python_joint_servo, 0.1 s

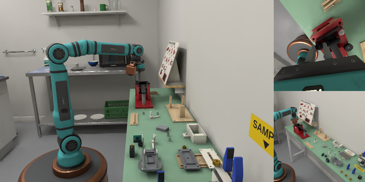R joints -39 -5 102 0 83 138, 481 345 144, 0 0 -100, 99 -15 0, 25. Camera 761 -1204 490, -17 95 -26, 98 17 -3
arm.servo_j([-0.688, -0.091, 1.775, -0.001, 1.455, 2.408])
arm.gripper.move(0.025)

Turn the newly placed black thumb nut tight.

arm.servo_j([-0.688, -0.091, 1.775, -0.001, 1.455, 2.494])
arm.gripper.move(0.000)
